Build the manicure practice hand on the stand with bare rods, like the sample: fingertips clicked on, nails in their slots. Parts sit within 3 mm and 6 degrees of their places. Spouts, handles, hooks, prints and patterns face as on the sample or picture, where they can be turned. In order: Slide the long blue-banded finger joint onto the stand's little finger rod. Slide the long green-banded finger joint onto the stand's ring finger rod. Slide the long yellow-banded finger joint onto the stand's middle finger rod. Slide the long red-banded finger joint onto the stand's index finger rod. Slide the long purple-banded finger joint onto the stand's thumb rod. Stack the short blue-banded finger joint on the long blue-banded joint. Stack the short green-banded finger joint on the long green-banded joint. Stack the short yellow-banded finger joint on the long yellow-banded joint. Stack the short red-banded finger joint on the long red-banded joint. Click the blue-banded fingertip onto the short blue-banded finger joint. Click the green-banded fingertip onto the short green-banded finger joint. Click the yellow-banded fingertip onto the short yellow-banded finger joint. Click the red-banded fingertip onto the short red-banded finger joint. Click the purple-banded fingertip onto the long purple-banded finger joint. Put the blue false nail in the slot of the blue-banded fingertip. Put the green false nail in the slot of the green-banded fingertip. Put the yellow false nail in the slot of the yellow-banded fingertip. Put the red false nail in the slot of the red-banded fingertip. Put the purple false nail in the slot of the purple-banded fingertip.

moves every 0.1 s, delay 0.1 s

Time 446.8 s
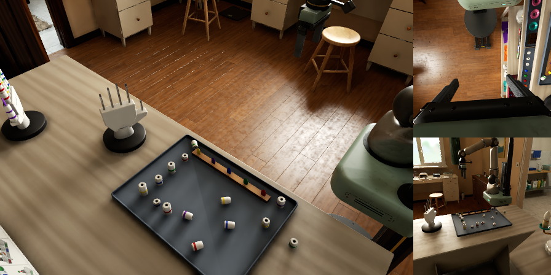C545 R580624468500600500434500425110e645538412

hold
B501500503
B504500511
B508500523
B512500535
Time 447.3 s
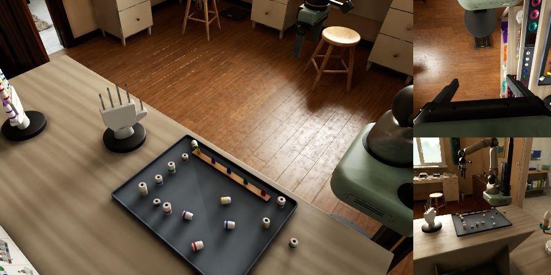C545 R575624467500600500438500422110e643538413

B516499545
B520499553
B523498561
B525496567
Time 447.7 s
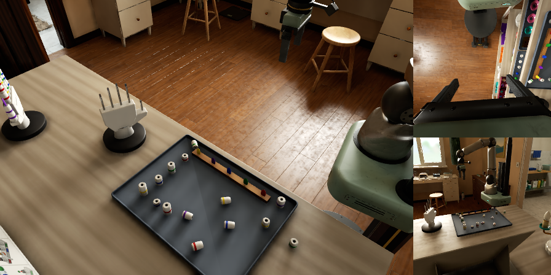C545 R561624460500600500450500413110e635538417

B526495572
B527493575
B528491577
B527490577
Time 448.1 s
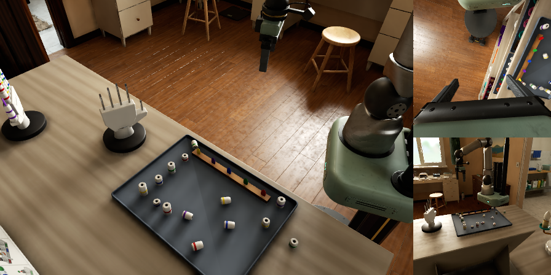C545 R542624449500600500471500404110e624538424

B525489574
B523488570
B520488564
B517488558
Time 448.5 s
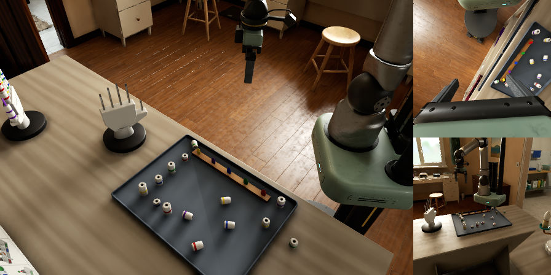C545 R528624436500600500493500400110e614538429

B514489549
B511491539
B508493529
B505496518
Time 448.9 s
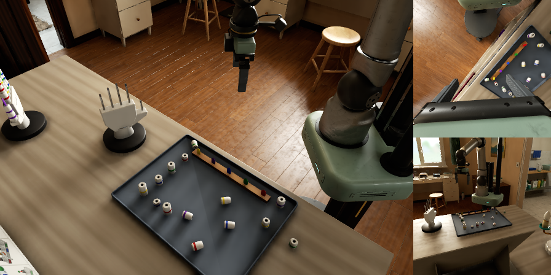C545 R523624428500600500505500400110e609538432

B502498507
hold
hold
hold
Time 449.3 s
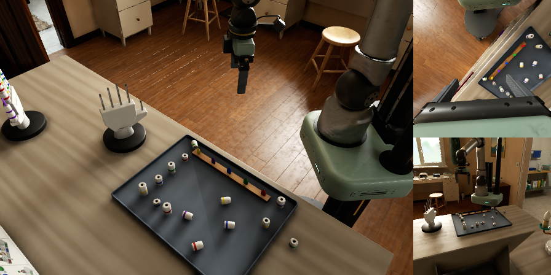C545 R522624427500600500507500400110e608538433

hold
hold
R497504498500495502500
R494508496499489505500
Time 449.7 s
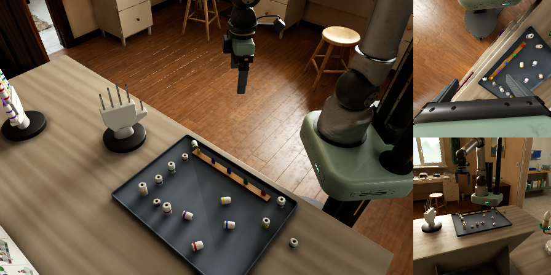C545 R522625427499600500510500400110e608538433

R491513494498482507500
R488517492497476510500
R487520490496474511500
R487520490495473511500
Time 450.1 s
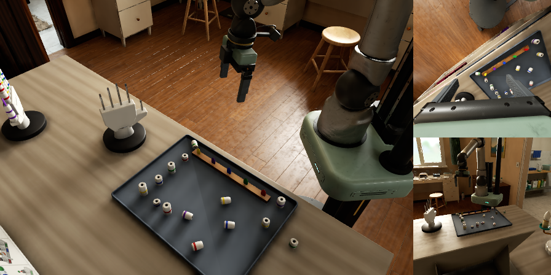C545 R517632423486599493542500409110e608538433

R487520489494472510500
R487519488493472509500
R488519488492473508500
R489518490492475507500
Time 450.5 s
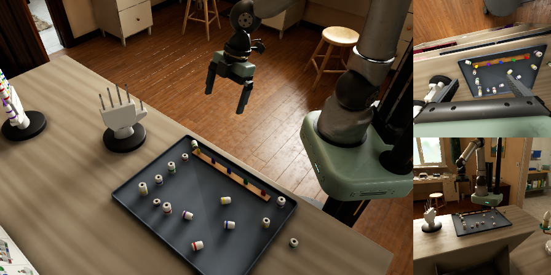C545 R511640418479595475575499434110e601538430

R492513493493481506500
R496508495495487504500
R499504497498493502500
hold
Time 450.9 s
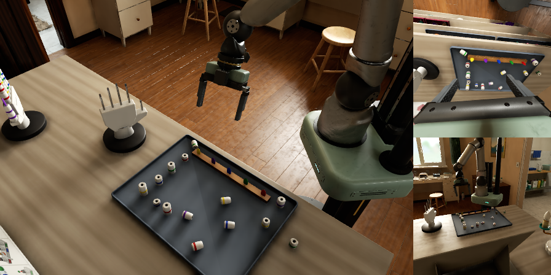C545 R509645416480591464587500451110e594539427

hold
R500499500
hold
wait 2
R497502499501506499460
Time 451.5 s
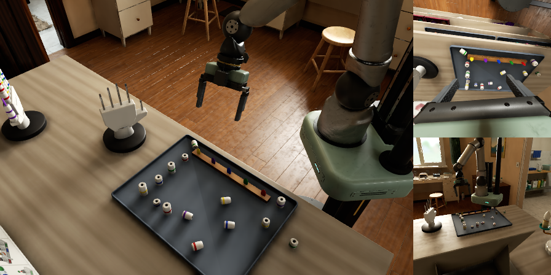C545 R509645416480591464587500451110e594539427

R494504497503514498460
R491507495504523497460
R488508495505529496468
R487509494505532494500
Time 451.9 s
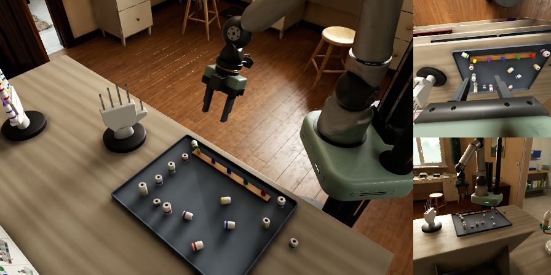C545 R505647414475594477568500427038e593539425

R487509493504533494500
R487509493503533494500
R488509493503533493500
R488509493502534492500e480509470
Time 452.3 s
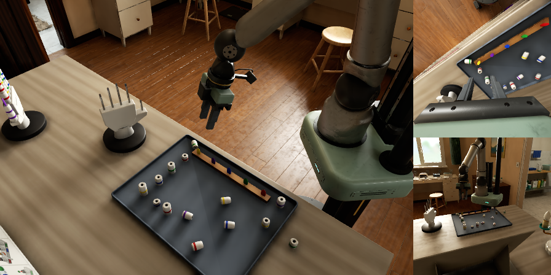C545 R499651411478597494524500403038e586541417

R489509492501534492500e480511468
R489508491500533493500e480513470
R489509492499533493500
R490509491498533493500
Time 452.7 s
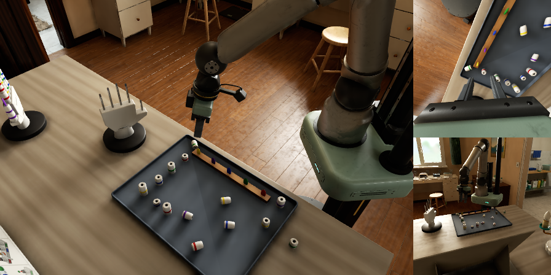C545 R494655408489599503474500404038e576547404

R489509490497533493500
R489508490496533494500
R489509490495533494500
R489509489494533495500
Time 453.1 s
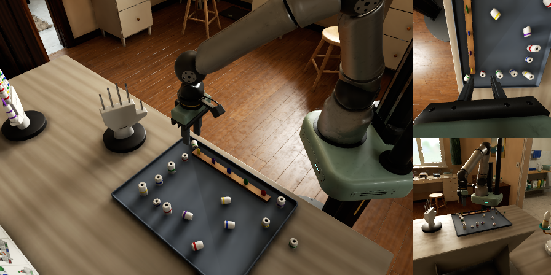C545 R489659403500600500430500429038e567554396

R488508488494533496500
R488508488494533496500
R487508489493532497500e487513491
R486508489492532499500
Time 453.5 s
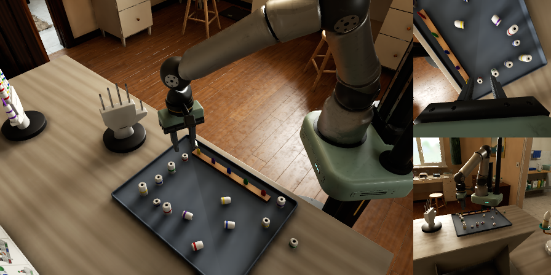C545 R483663398503599487402500478038e560561392

R487508488492533499500
R486508489492533500500
R485508488493532501500
R485508489493533502500
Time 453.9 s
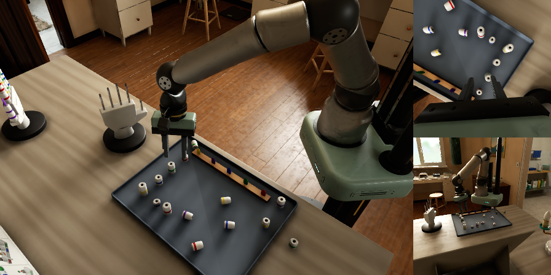C545 R477667393493597477404500528038e557564390

R485508489493533503500
R484508490493533504500e503504490
R484507491494532505500e504505487
R485508491495532505500
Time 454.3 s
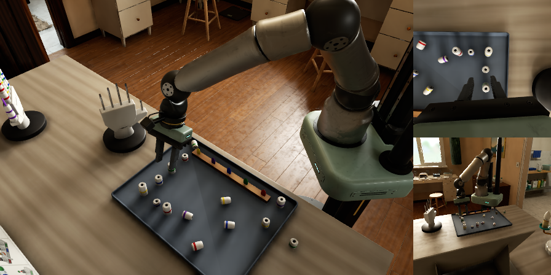C545 R470670389477594475425500567038e557566385

R485507492495530505500
R489505494496523505500
R493503497498515504500
R496502498500508502500
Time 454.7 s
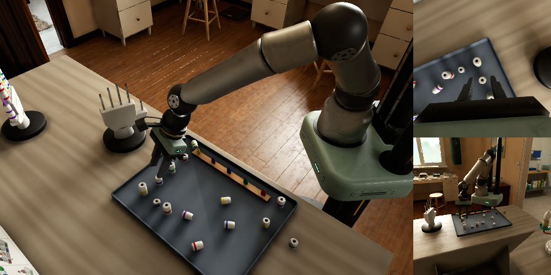C545 R465672386463591480454500589038e559567381

hold
R500500500
hold
hold
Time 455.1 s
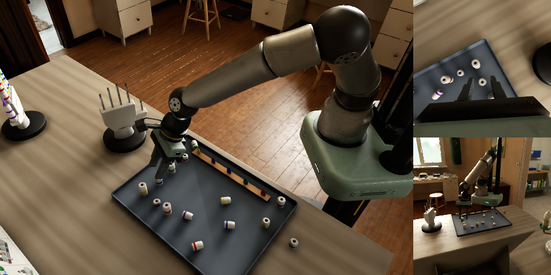C545 R465672386462591482456500590038e560568380

hold
R501505500
R502511501
R501517501
R501519500
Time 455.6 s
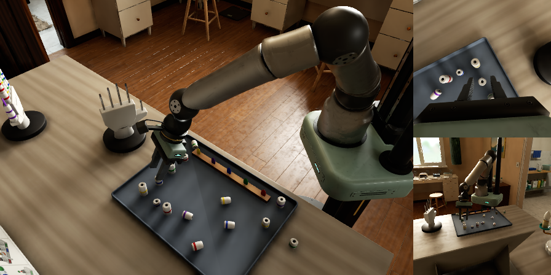C545 R465677386462591482456500590038e558569380

R500516500
R500511500
R500505500
hold
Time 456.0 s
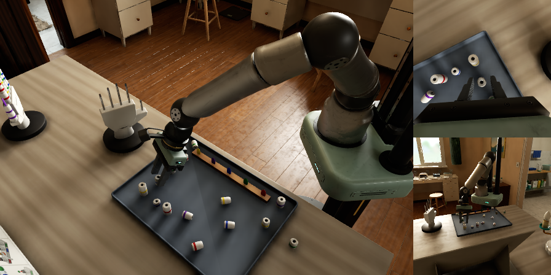C545 R465682386462591482456500590038e555571380

R500500500
hold
R500500500500500500462
hold
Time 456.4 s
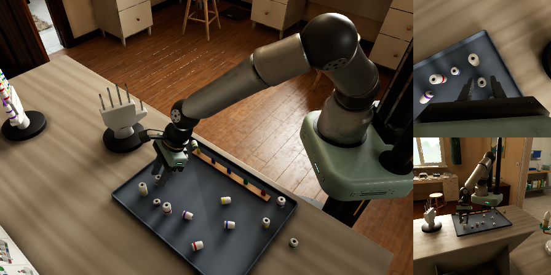C545 R465682386462591482456500590023e555571380

hold
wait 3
R500498500
R499489500e505497498
R498478502e509493500
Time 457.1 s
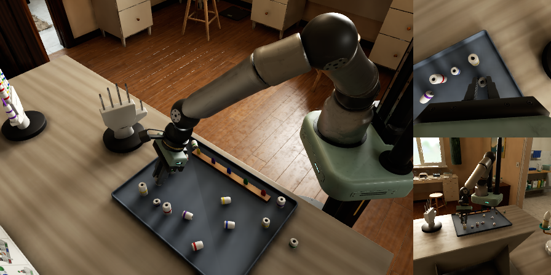C545 R465681386462591482456500590019e556571380

R494467509e509489505
R489458518e507488509
R486454522e504488512
R485454523e502490513
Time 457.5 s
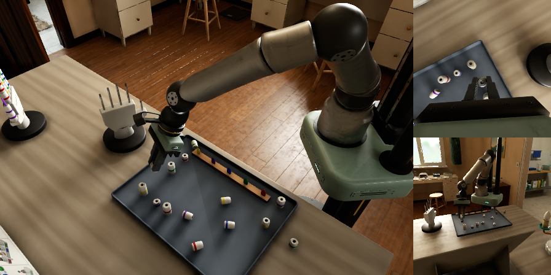C545 R462665392462591482456500590019e560565383

R484453524e500492513
R484453524
R484454523
R484454524
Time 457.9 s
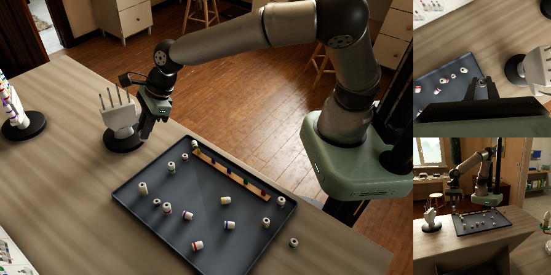C545 R454642404462591482456500590019e559562389

R484455523
R485458522
R489468517
R493478511
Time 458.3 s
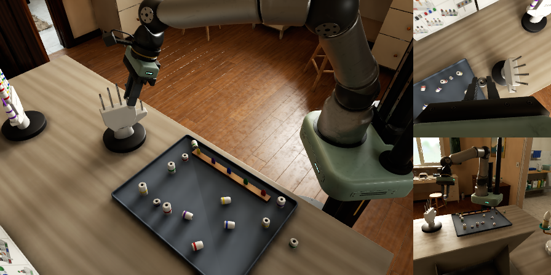C545 R449625413462591482456500590019e556561396

R496489505
hold
hold
hold
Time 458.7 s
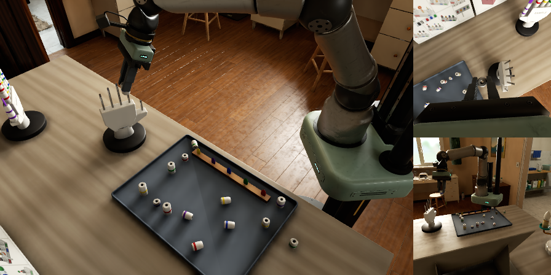C545 R448621415462591482456500590019e555561397

hold
R493503504
R484507510
R472511517e470521509
R465513521e461527515
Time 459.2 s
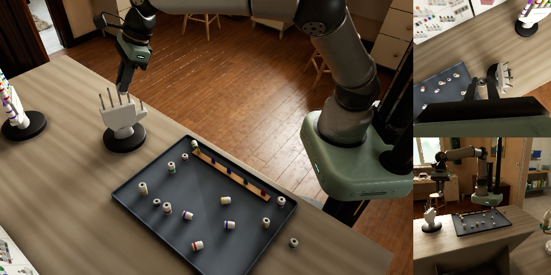C545 R441624419462591482456500590019e548566399

R462515523e461529521
R463514523499500500500e464531525
R472511518
R482508511500499501500
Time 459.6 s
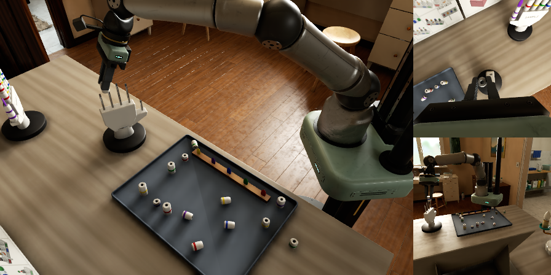C545 R427629428463591481456501590019e533579409

R492502505
hold
R500500500
hold
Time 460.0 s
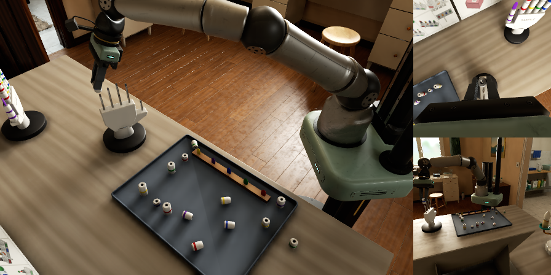C545 R424631430462591481455500589019e531581411

hold
hold
R500504500
R500507500
R500507500
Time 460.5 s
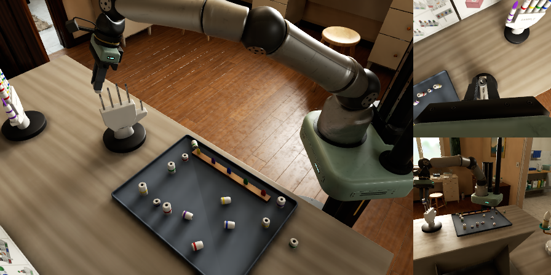C545 R424632430462591481455500589019e531581411

R500505500
R500505500
R500505500
R500504500
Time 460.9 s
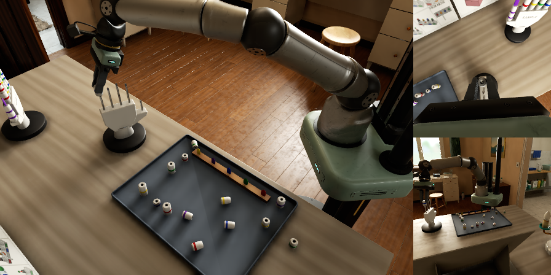C545 R424634430462591481455500589019e531581411

hold
hold
hold
R500511500
R500523500
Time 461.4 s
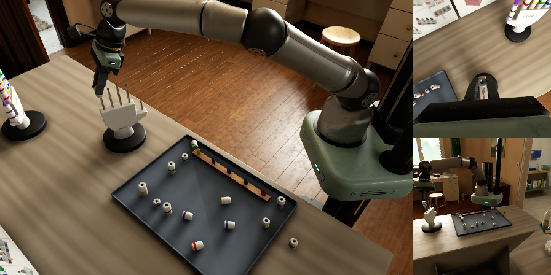C545 R424635430462591481455500589019e531582410

R500528500
R500526499
R500518499
R500510500
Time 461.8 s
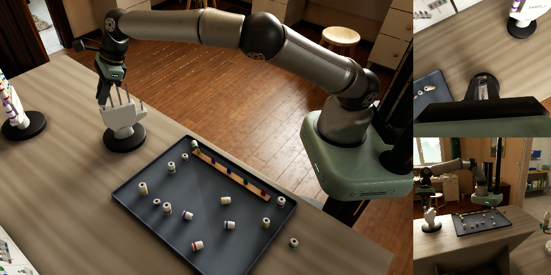C545 R424647430462591481455500589019e530584409

hold
R500501500
hold
hold
R500501500500500500519
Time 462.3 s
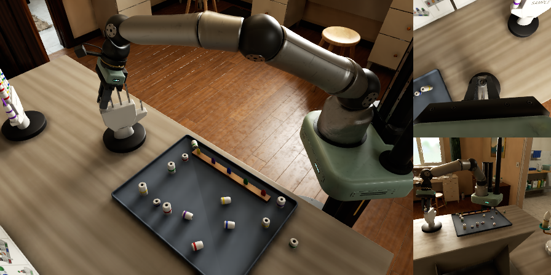C545 R424648430462591481455500589020e530584409

hold
hold
hold
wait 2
R500494500
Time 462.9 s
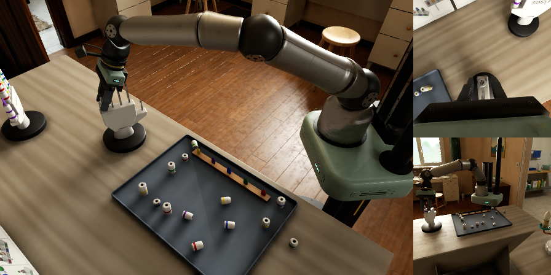C545 R424648430462591481455500589038e530584409

R500484500
R501471498e503495500
R502459494
R507468482
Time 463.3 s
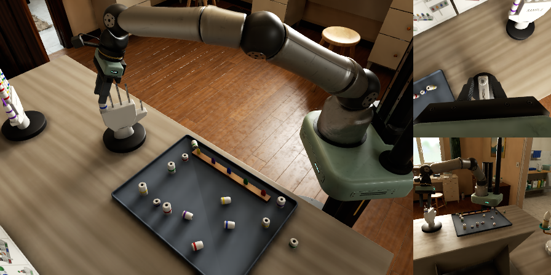C545 R424634428462591481455500589038e531581409

R514493467499500501500
R521516458
R529524461499500501500
R536526471499500502500e532480472
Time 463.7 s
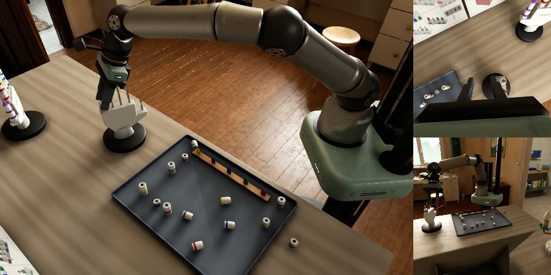C545 R435641411460589479455501589038e541574398

R542527479499500502500e533479478
R544527483
R545526486499500501500
R545527485499500502500
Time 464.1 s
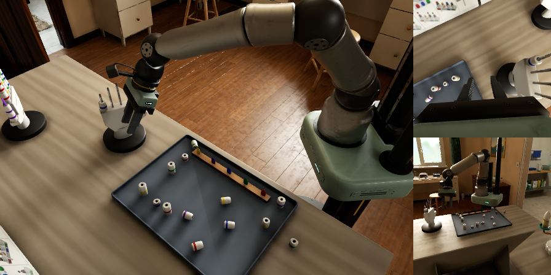C545 R452651404458588478455500589038e555564391

R546527485
R543529486500500501500
R538532487499500501500e514491500
R528531491
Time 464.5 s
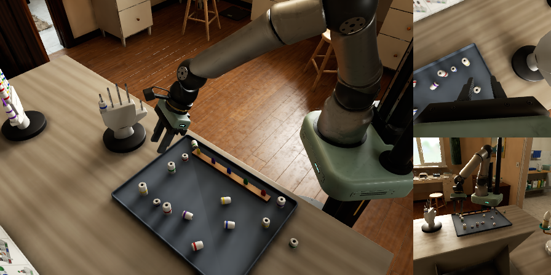C545 R470664398455587477455500589038e565558391

R513526496
R503517499
R500507500
R500501500
